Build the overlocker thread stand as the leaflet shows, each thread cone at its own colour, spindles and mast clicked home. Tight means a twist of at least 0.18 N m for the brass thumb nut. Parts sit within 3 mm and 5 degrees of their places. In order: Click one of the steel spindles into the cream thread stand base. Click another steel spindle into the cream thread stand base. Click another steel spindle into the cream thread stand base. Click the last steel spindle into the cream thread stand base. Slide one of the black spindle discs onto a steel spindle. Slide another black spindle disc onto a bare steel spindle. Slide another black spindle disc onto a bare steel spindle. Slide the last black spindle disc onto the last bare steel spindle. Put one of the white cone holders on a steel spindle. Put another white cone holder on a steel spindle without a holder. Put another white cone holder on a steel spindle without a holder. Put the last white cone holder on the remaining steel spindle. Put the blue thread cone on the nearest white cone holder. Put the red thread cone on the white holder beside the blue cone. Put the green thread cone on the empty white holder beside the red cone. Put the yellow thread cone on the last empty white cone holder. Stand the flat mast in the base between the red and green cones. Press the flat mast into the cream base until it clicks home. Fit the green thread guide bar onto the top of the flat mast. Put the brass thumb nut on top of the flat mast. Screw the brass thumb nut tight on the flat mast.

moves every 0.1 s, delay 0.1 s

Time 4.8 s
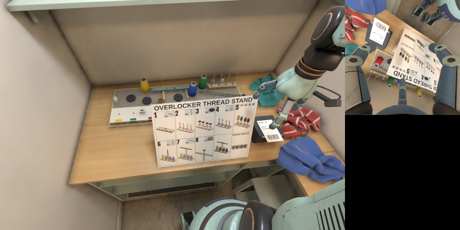C554 R582601331501600501400501490119t500432647i558533647m442533647e551507256

R483500528502503500500t500506500i490494500m510494500
R484500529502504500500t500507500i490494500m510494500
R487501530502504501500t500508500i490494500m510494500
R489501532502504501500t500508500i490494499m510494499
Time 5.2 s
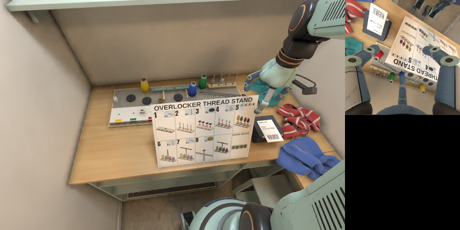C554 R575601343501600503400501496096t500440647i546527647m454527647e553508265

R491500532502504501500t500508500i490494495m510494495
R491500532502504501500t500508500i490494491m510494491
R491500532502504501500t500509500i488493487m512493487
R491500531502504501500t500511495i490494490m510494490
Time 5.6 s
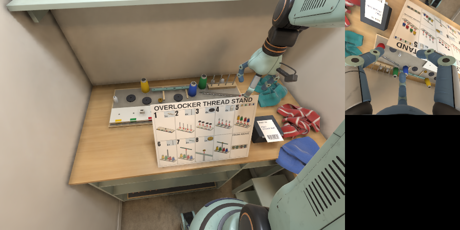C554 R570601358500600506400500502068t500450647i533519640m467519640e554511276

R492501531502504500500t500512492i490495495m510495495
R492502532503504500500t500512489i491495498m509495498
R492505532503505501500t500513490i495497499m505497499
R493508531502505501500t500510494i495497500m505497500
